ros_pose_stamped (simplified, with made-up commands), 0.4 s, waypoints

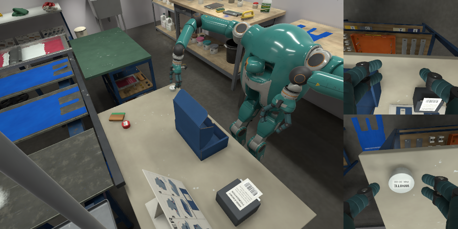R 466 -389 51, 25 0 -97, 3 100 1, 67, tips 0 -43 145, 12 41 147, -12 42 147. L 357 291 163, 27 -1 -96, 2 100 0, 60, tips 0 39 145, 12 -38 147, -12 -38 146. Base. Camera 979 591 817, -31 -65 -69, -86 50 -9
right_pose: {position: {x: 0.4659, y: -0.3889, z: 0.0508}, orientation: {x: 0.015, y: 0.992, z: 0.003, w: 0.124}}
right_gripper: {position: 0.0671}
right_thumb: {thumb_x: 0.0000, thumb_y: -0.0428, thumb_z: 0.1452}
right_index: {index_x: 0.0115, index_y: 0.0414, index_z: 0.1465}
right_middle: {middle_x: -0.0115, middle_y: 0.0415, middle_z: 0.1465}
left_pose: {position: {x: 0.3569, y: 0.2907, z: 0.1634}, orientation: {x: 0.012, y: 0.991, z: -0.001, w: 0.134}}
left_gripper: {position: 0.0598}
left_thumb: {thumb_x: 0.0000, thumb_y: 0.0391, thumb_z: 0.1452}
left_index: {index_x: 0.0115, index_y: -0.0378, index_z: 0.1465}
left_middle: {middle_x: -0.0115, middle_y: -0.0378, middle_z: 0.1463}
base: {forward: 0.0000, left: 0.0000, turn_left: 0.000}

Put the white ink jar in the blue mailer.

right_pose: {position: {x: 0.4732, y: -0.3893, z: 0.0221}, orientation: {x: 0.015, y: 0.992, z: 0.003, w: 0.125}}
right_gripper: {position: 0.0679}
right_thumb: {thumb_x: 0.0000, thumb_y: -0.0430, thumb_z: 0.1452}
right_index: {index_x: 0.0115, index_y: 0.0424, index_z: 0.1465}
right_middle: {middle_x: -0.0115, middle_y: 0.0418, middle_z: 0.1465}
left_pose: {position: {x: 0.3567, y: 0.2909, z: 0.1636}, orientation: {x: 0.012, y: 0.991, z: -0.001, w: 0.135}}
left_gripper: {position: 0.0600}
left_thumb: {thumb_x: 0.0000, thumb_y: 0.0394, thumb_z: 0.1453}
left_index: {index_x: 0.0115, index_y: -0.0381, index_z: 0.1466}
left_middle: {middle_x: -0.0115, middle_y: -0.0380, middle_z: 0.1463}
base: {forward: 0.0001, left: 0.0001, turn_left: 0.000}
